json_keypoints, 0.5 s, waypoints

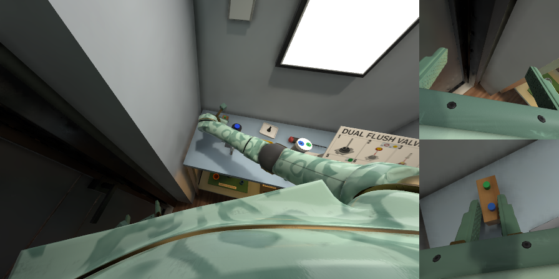R 577 -188 78, 58 -50 -64, -66 -75 0, 24. L 211 242 24, 76 20 -61, 25 -97 0, 110. Base. Camera 92 -14 671, 53 -11 -84, -21 -98 0
{"right": {"points": [508.1, -127.7, 155.4, 592.0, -171.6, 78.4, 562.8, -204.8, 78.2]}, "left": {"points": [119.3, 217.3, 97.3, 227.3, 178.8, 23.3, 194.4, 304.6, 23.9]}, "base": [0.0, 0.0, 0.000]}

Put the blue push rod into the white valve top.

{"right": {"points": [515.6, -134.9, 134.5, 600.0, -178.2, 57.9, 571.1, -211.7, 57.7]}, "left": {"points": [119.2, 217.1, 97.2, 227.2, 178.6, 23.2, 194.3, 304.4, 23.9]}}
